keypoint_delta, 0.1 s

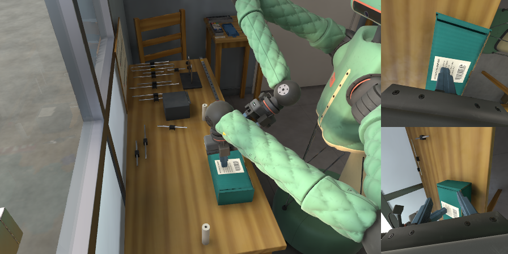R 165 690 811, -72 69 -11, 67 72 17, 59. L 100 737 697, 11 99 1, 99 -11 11, 0. Camera 1601, -1 64 77, 100 2 0

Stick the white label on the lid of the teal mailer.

R463472546525541495541518509 L508506500498501499498500499
